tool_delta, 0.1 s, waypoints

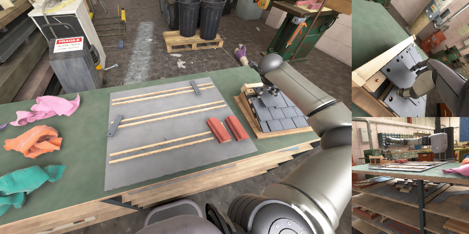R 408 429 449, 0 100 5, 99 0 15, 35, tips 13 8 105, 13 72 105, 5 38 53, -8 36 47. Base. Head -14 53. Camera 1357, 0 80 61, 100 0 0

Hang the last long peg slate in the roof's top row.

R501501502499499501485t502522497i501479497m500500500r500500500 B500500500 E503500
